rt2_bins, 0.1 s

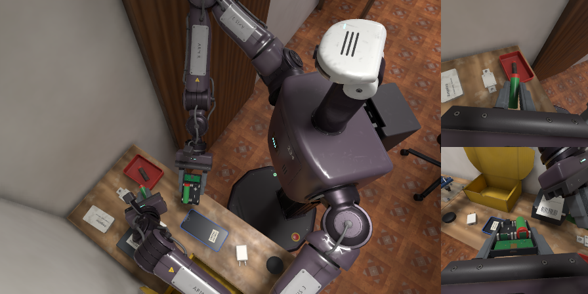R 404 -2 156, 29 76 -58, 93 -36 0, 58. L 556 -25 143, 14 -72 -68, -97 -25 7, 17. Base. Camera 370 245 1024, -9 -39 -92, -97 23 0

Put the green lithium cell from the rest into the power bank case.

0 128 128 128 128 128 128 145 117 134 136 122 127 114 255 128 128 128
